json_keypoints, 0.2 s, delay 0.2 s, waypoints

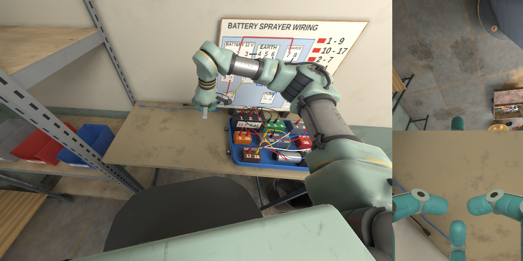R 520 -126 135, 13 -4 -99, -25 96 -7, 23, tips 0 -19 133, 17 10 133, -16 10 132. L 220 384 325, 0 0 -100, 0 -100 0, 142, tips 0 82 147, 71 -41 147, -71 -41 147. Base. Head -10 50. Camera 100 -11 531, 63 -11 -77, -17 -99 0
{"right": {"points": [505.1, -121.3, 253.5, 525.7, -146.7, 136.1, 514.8, -105.7, 133.0], "thumb": [0.0, -19.5, 132.7], "index": [16.6, 9.9, 132.7], "middle": [-16.4, 9.7, 132.4]}, "left": {"points": [220.2, 384.3, 445.3, 220.0, 303.3, 325.3, 220.0, 465.4, 325.3], "thumb": [0.0, 82.0, 146.6], "index": [71.1, -41.0, 146.5], "middle": [-71.1, -41.0, 146.5]}, "base": [0.0, 0.0, 0.000], "head": [-0.173, 0.874]}

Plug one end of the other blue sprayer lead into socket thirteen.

{"right": {"points": [585.6, -110.0, 216.7, 600.0, -133.4, 98.0, 591.7, -91.9, 96.4], "thumb": [0.0, -19.4, 132.7], "index": [16.5, 9.9, 132.7], "middle": [-16.2, 9.7, 132.4]}, "left": {"points": [220.3, 383.8, 445.4, 220.1, 302.8, 325.3, 220.0, 464.9, 325.5]}, "base": [0.5, -0.4, 0.000]}
